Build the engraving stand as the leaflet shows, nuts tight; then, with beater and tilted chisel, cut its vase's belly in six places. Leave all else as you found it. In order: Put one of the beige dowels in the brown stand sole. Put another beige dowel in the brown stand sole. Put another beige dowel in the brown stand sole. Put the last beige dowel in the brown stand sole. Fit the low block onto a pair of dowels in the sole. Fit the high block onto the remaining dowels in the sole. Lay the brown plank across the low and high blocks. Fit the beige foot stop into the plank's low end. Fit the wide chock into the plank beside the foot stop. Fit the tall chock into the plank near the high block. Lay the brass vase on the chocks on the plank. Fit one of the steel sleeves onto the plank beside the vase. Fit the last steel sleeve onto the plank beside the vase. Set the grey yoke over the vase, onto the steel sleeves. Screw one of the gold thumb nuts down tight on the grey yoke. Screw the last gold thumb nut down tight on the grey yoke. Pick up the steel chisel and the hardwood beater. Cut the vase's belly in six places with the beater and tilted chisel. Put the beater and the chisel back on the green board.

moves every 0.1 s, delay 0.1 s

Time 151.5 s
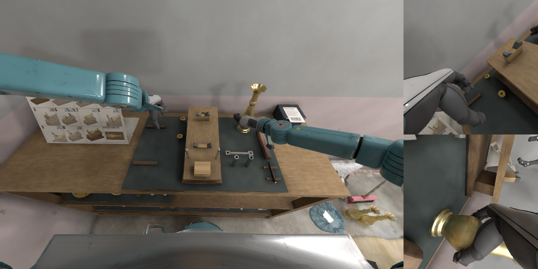C551 R556625373525550583404500529082t515500624i524603625m506590625e609565278 L456596345500600500497500400060t515491624i524416625m506416625e392521294 E500552

Rm500495500
Rm500495500
Rt500503501m501500500
Rt500516501i500494502m500495500
Rt501530499i499488503m500489498
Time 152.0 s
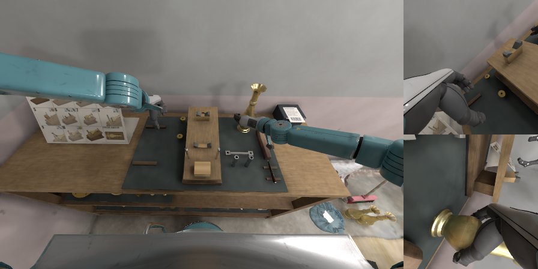C551 R556625373525550583404500529078t515501624i524602626m507587625e609565279 L456596345500600500497500400060t515491624i524416625m506416625e392521294 E500552

Rt502538495i499483503m499483496
Rt502534495m499480496
Rt502534495
Rt502535495
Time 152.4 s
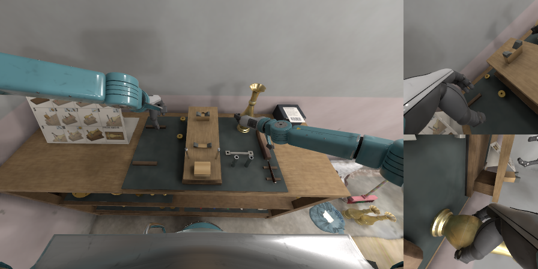C551 R556625373525550583404500529072t515504624i523596627m506586625e609565278 L456596345500600500497500400060t515491624i524416625m506416625e392521294 E500552

Rt502536495
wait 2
R499489499
R497477498499500500500
R492462495496499500500
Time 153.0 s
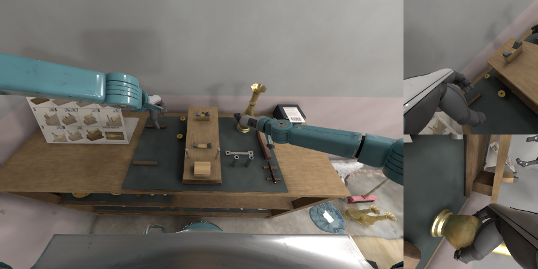C551 R555621372524551582404500529071t516504624i524595627m505585625e610562279 L456596345500600500497500400060t515491624i524416625m506416625e392521293 E500552

R486455489491499501500
R482451485487498502500
R479452481484498502500e493429512
R474454478481497503500e483422511 Le501500500
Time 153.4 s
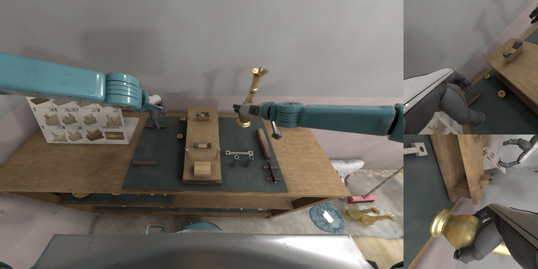C551 R548602366521565573403502525071t516504624i524595627m505585625e610537284 L456596345500600500497500400060t515491624i524416625m506416625e392521294 E500552

R473459477480497503500e472422509
R478471482484498502500t500536495i499490501m501484496e470435505
R485485487488499501500e471454504
R488491490491499502500e471463503
